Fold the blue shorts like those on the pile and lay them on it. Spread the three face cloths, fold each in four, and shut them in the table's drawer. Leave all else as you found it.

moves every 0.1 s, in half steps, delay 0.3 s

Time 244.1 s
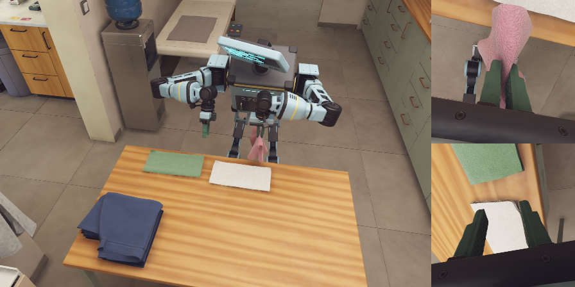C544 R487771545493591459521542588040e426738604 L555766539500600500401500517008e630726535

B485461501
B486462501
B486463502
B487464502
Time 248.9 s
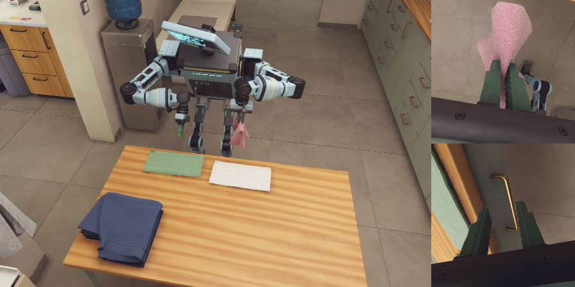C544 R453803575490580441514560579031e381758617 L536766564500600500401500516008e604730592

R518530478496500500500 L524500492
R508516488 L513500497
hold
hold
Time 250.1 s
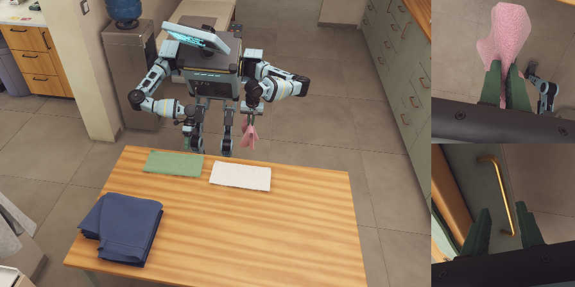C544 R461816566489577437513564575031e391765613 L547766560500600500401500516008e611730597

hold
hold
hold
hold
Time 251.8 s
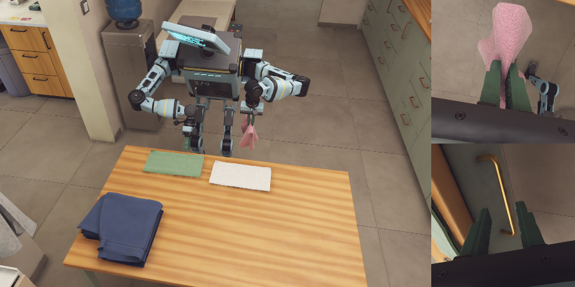C544 R461817565489577437513564575031e391765613 L547766560500600500401500516008e611730597

R496530478504500497500
R496530478505500498500
R496528478
R496522482503498499500
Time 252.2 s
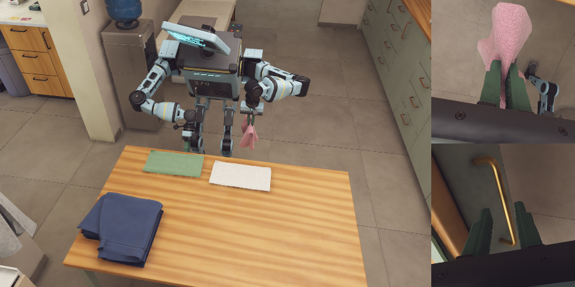C544 R460821561489578439513562577028e392767613 L547766560500600500401500516008e611730597

R497516487503500499500
L500498500
R501502498
hold
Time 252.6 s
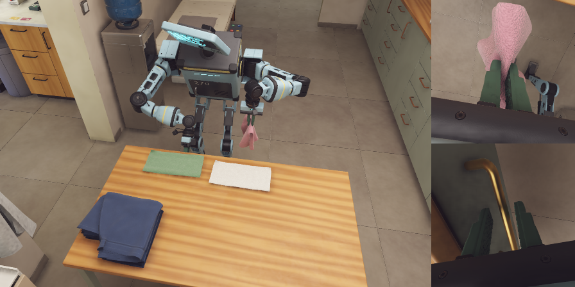C544 R459828556490580441513560579028e393768613 L547766560500600500401500516008e611730597

hold
hold
R500500500500498500472
hold
hold
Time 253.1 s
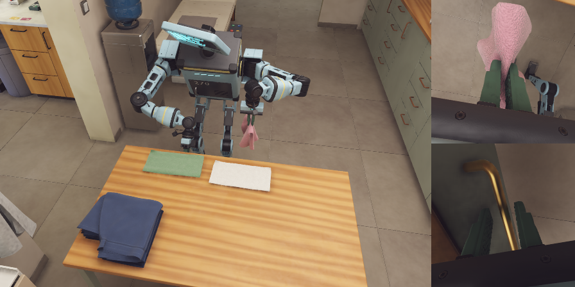C544 R459829555490581442514559579028e393769613 L547766560500600500401500516008e611730597

hold
R499496497500502500500
hold
hold
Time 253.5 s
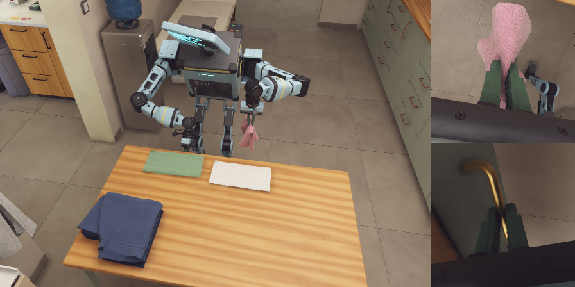C544 R459830556491581442513559580009e393769613 L547766560500600500401500516008e611730597

L500500500
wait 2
R500496504
R503496513
R506496528
R507496544
R508496549
R507496547
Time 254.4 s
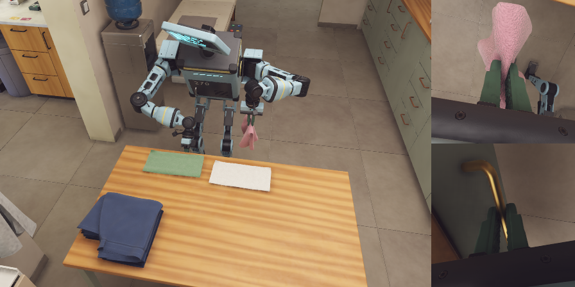C544 R459830556490581442512559580009e393769613 L547766560500600500401500516008e611730597

R507498547
R509498548
R509498548e500504500
R509498548
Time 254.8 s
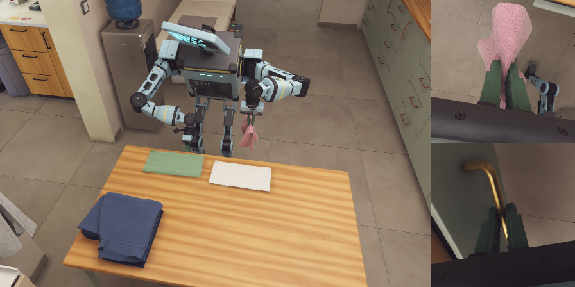C544 R460830563490581442512559580009e392770614 L547766560500600500401500516008e611730597

R509498548
R509498548
R509498548
R508498549
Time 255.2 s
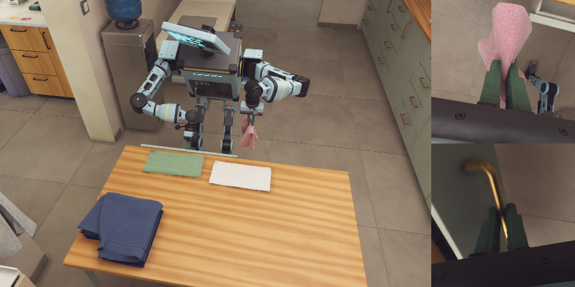C544 R462830572490580441513559579009e392772615 L547766560500600500401500516008e611731597

R508498549
R509498548e509498496
R509498548e512484486
R511498548e516482481
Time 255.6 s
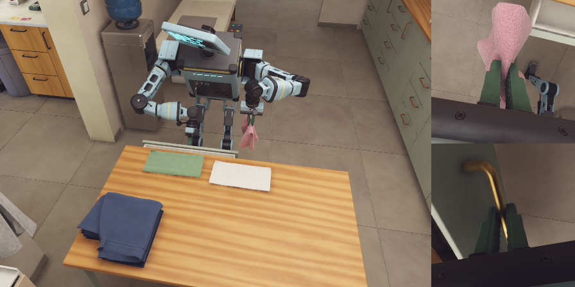C544 R463829580490580441513559579009e392774615 L547766560500600500401500516008e611731597

R510498550e518482482
R511498548e521482481
R511498548e524484481
R511498548e528484481
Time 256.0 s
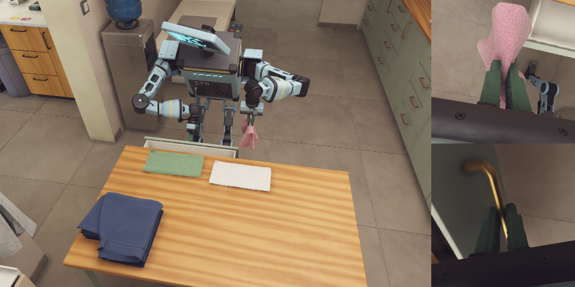C544 R464829588490580441513560579009e394772613 L546766560500600500401500516008e611731597

R511498548e530484482
R512498547e532486483
R511498540e528490485
R509498531e522492489
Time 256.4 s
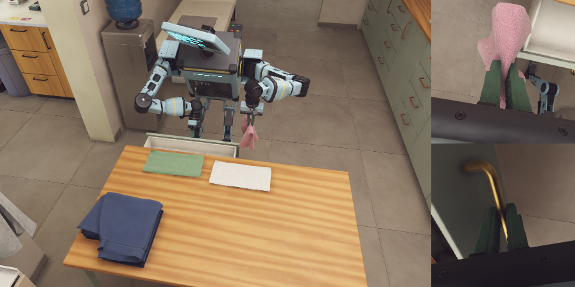C544 R466829597490580441513560579009e399767609 L546766560500600500401500516008e611731597

R507498522
hold
hold
hold
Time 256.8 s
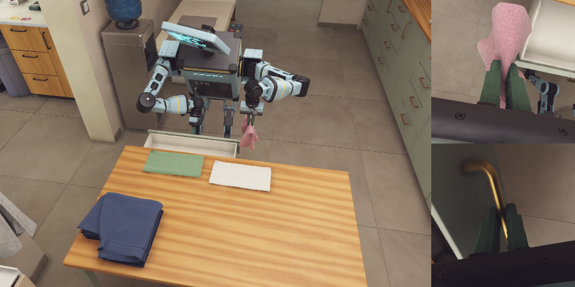C544 R467829603490580441513559579009e404764606 L546766560500600500401500516008e611731597

R508498520e513502497
R509498527e519500494
R508498524e516500495
hold
hold
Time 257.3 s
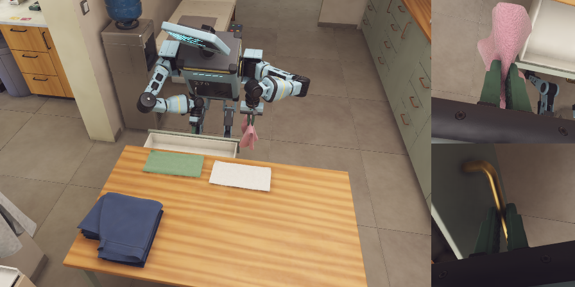C544 R467829604490580442513559579009e405764606 L546766560500600500401500516008e611730597

hold
hold
R506498514
R507498522e516498495
R509498530e525494490
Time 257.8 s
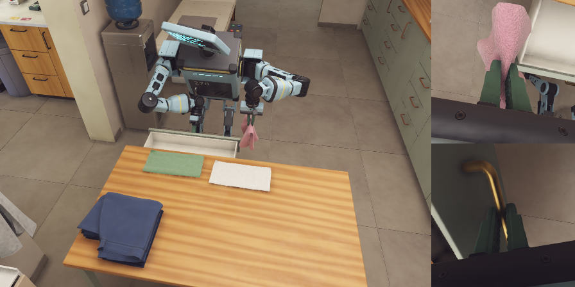C544 R467829606490580442513559579009e407763605 L546766560500600500401500516008e611731597

R510498532e527498491
R509498534e528502494
R511498535e531502493
R511498535e532502494
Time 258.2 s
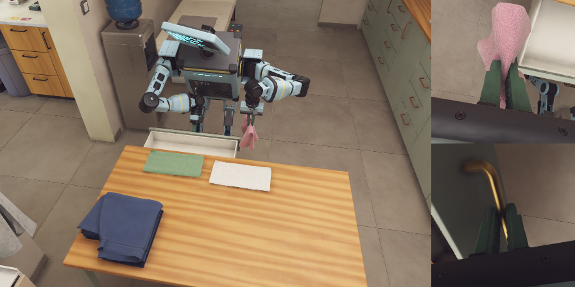C544 R467829608490580442513559579009e409762604 L546766560500600500401500516008e611731597

R511498535e531504496
R511500535e534502495
R511500535e534504495
R509500530e529502497
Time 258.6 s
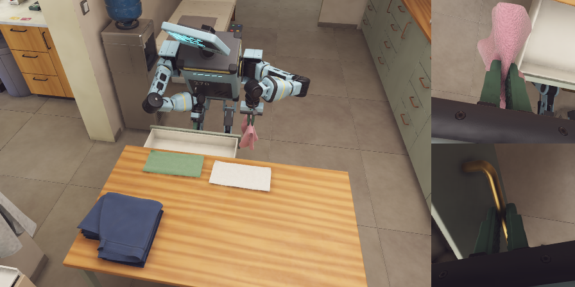C544 R468829614489580441513559579009e415762602 L546766560500600500401500516008e611731597

R509500522e523500499
R508500515e516500499
hold
hold
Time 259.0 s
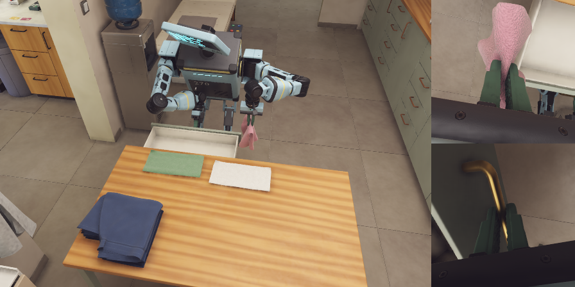C544 R469829619489580441513560579009e421762601 L546766560500600500401500516008e611731597

hold
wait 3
L489502503
L474504507501500503500
L461508509500500504500
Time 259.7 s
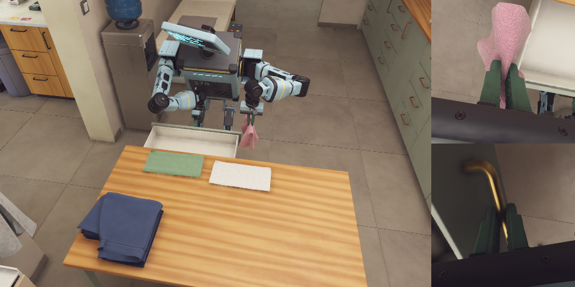C544 R469829620489580441513559579009e423761601 L546766560500600500401500516008e611731597

L452510511502498505500
L446512513502500505500e474500480
L446514513501500507500e473498479
L446514513501500507500e475502483
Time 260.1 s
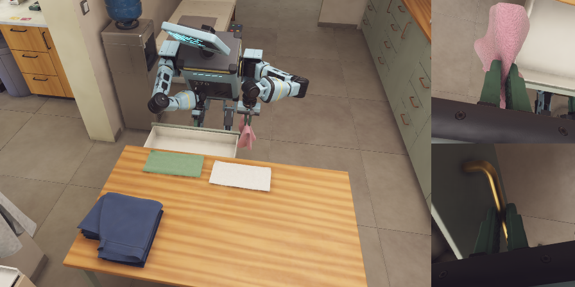C544 R469829620489580442513559579009e423761601 L543767561499600500401499517008e608731595

L448516514501500507500e473504482
L449516512
L449516512501500507500
L447516511501500507500
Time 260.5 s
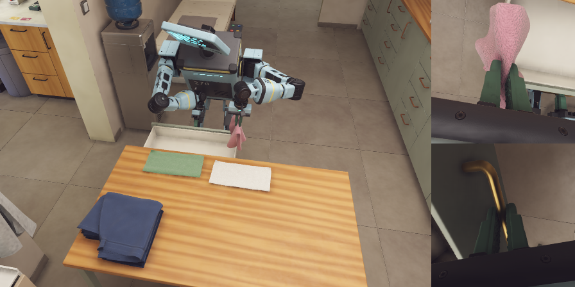C544 R469829620489580442513559579009e423761601 L529770564494600501402494516008e602731591

L450518510501498507500
L450520510501498507500
L450518510501500507500
L449518512502500510500
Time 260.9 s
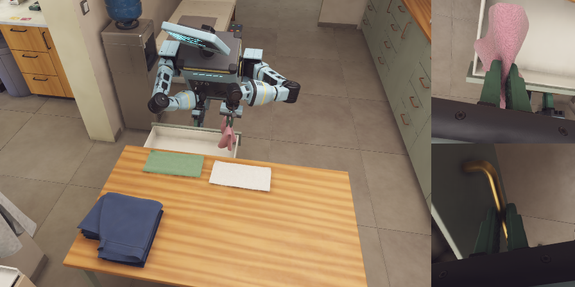C544 R469829620489580442513559579009e423761601 L518774566490599502402490517008e596733586

L446520513501500512500
L444520512500500513500e474514489
L444522512502500514500e472512490
L444522512503500513500
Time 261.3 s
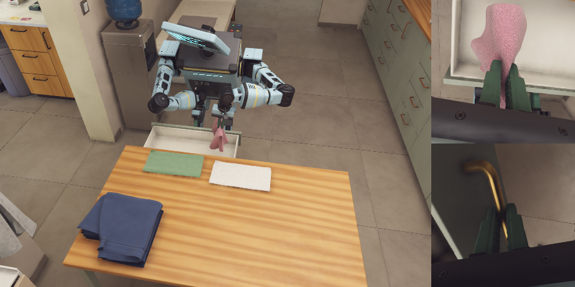C544 R469829620489580442513559579009e423761601 L506778568485599503402485516008e589735583

L447524511503500513500
L450526510502500514500
L452526511502500514500
L454528510502500514500
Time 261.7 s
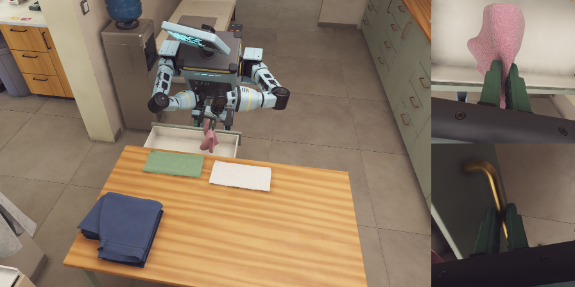C544 R469829620489580442513559579009e423761601 L495782570477597504404477516007e582739580

L458530507502500514500
L463534506502500514500
L467540508502500514500
L472546506502500517500
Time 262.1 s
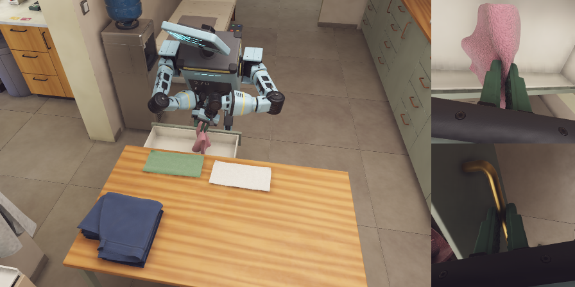C544 R469829620489580442513559579009e423761601 L484788573468595506407468515007e577745579

L475548505502500519500
L486550502502500517500
L500546500502500514500
L514546498501500512500
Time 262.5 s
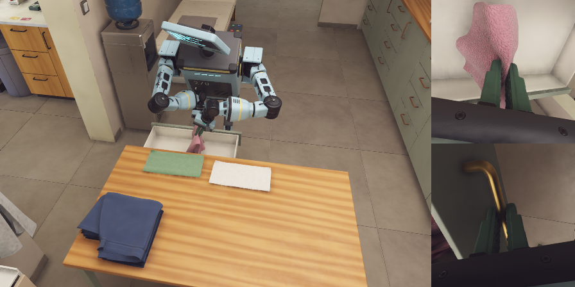C544 R469829620489580442513559579009e423761601 L475798574457590507411457514007e575753579

L526544498501500512500e538524518
L534542495502500510500
L539540495503500508500
L539540495
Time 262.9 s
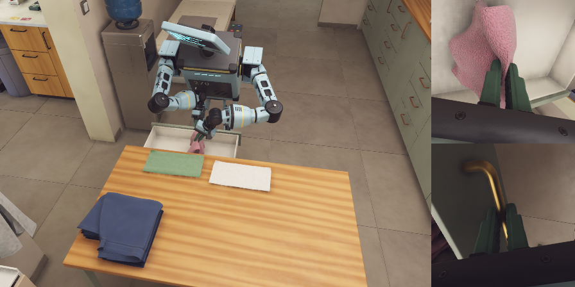C544 R469829620489580442513559580009e423761601 L474809574449585508416448514007e579761582

L539538493500500500500
L541538494499500497500
L541534494499500497500
L536528496
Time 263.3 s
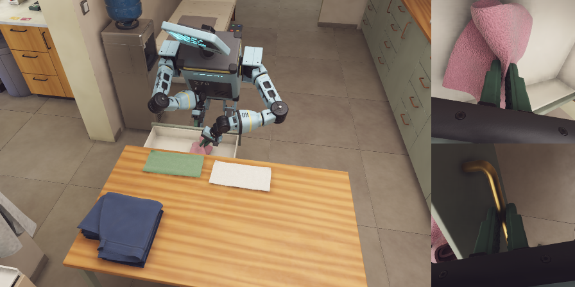C544 R469829620489580442513559580009e423761601 L482818573444582509419443513007e587766587

L527518496
L514510498
hold
hold
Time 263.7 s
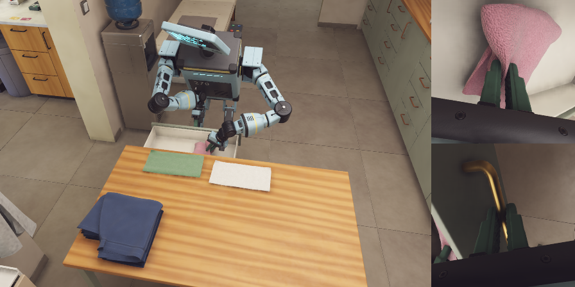C544 R469829620489580442513559580009e423761601 L491825572446583509418445513007e593768590

hold
L499498502498500499500
hold
hold
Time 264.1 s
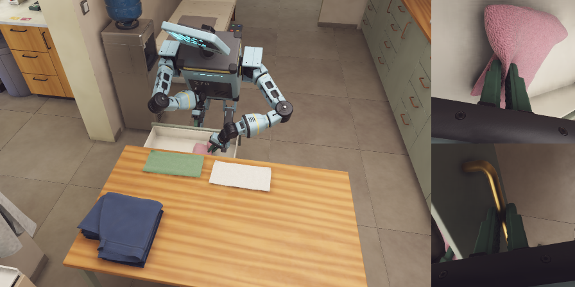C544 R469829620489580442513559580009e423761601 L493827571446583509418445513007e594768591

hold
L497486501
L495470502
L487454503
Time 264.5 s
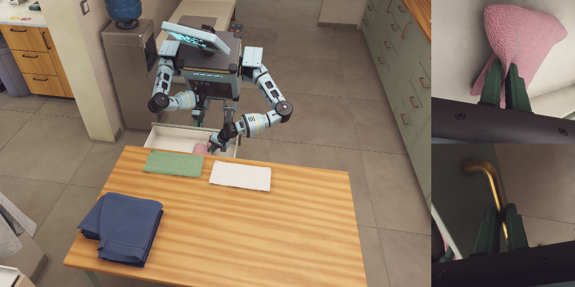C544 R469829620489580442513559580009e423761601 L492826571446584508417446514007e594768591

L482444504502500501500
L477442506
L473450504
L470460505
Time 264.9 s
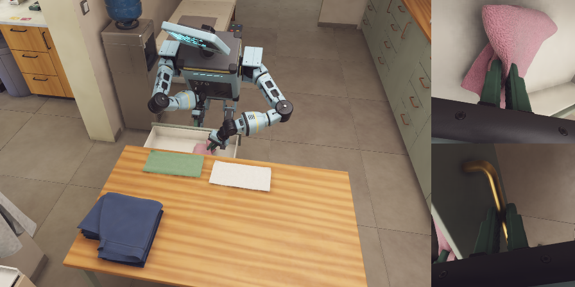C544 R469829620489580442513559580009e423761601 L491821572446584508417446514007e593766589

L468468506e475480483
L461476509e466488483
L455480508501500503500e465494484
L449482507500500504500e458498485
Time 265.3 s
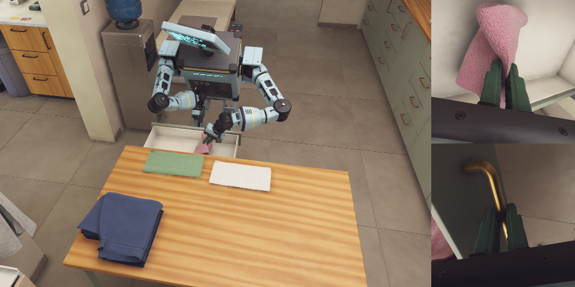C544 R469829620489580442513559580009e423761601 L485810573446584509417446513007e589762586

L444482507
L443486511
L440488512500500504500
L440490512
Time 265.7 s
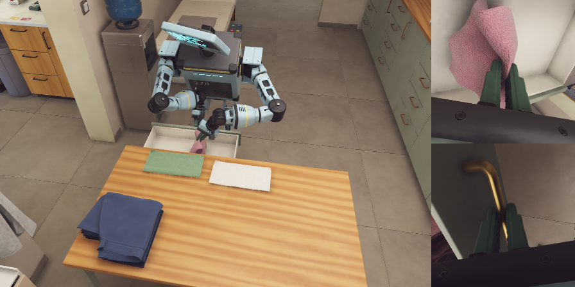C544 R469829620489580442513559580009e423761601 L475805574446583509418445513007e581760582

L443494511
L443502511
L443510511
L448518509
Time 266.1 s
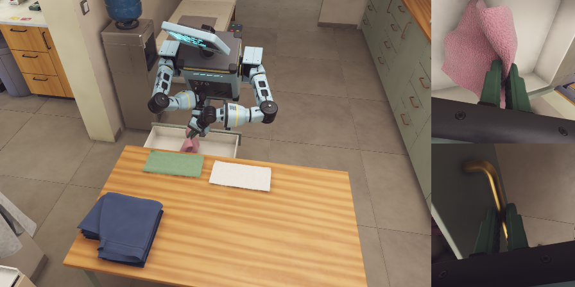C544 R469829620489580442513559580009e423761601 L462803576444582509419443513007e569760580

L462526508
L496532503
L529534497
L547524493
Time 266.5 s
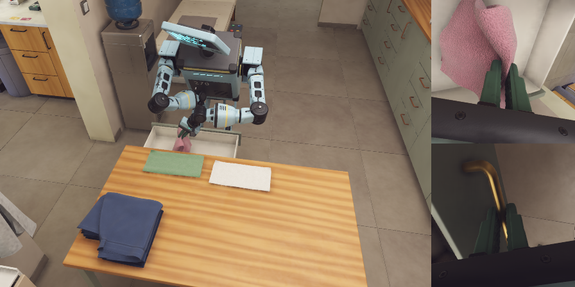C544 R469829620489580442512559580009e423761601 L450805578444582510419443513007e557761579

L552514491501500503500
L552508491
L553508494
L554506492
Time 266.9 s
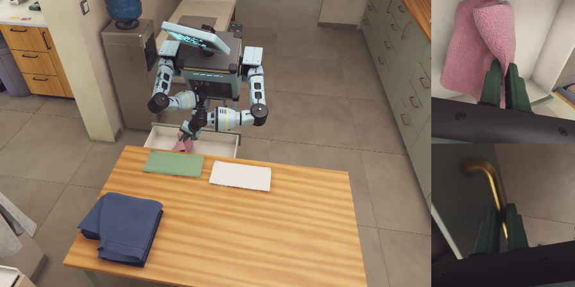C544 R469829620489580442513559580009e423761601 L452811578444582509419443513007e561765580

L556504493e552492509
L556502491
L556502491
L548502493
